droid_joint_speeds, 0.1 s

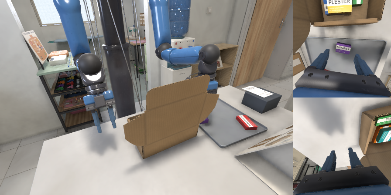R joints -4 -10 117 -2 -82 4, 462 -193 900, 42 0 -91, 0 100 0, 40. L joints 3 5 99 1 -100 75, 482 233 870, 7 -1 -100, -97 22 -7, 78. Torso joints 745. Base. Camera 872 -197 1234, -80 32 -51, 40 91 -5

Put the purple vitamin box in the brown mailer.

[0.00, 0.00, 0.00, 0.00, 0.00, 0.00, 0.57, -0.02, 0.15, -0.78, -0.04, 0.39, 0.01, 0.17, 0.001, 0.000, 0.000, 0.00]
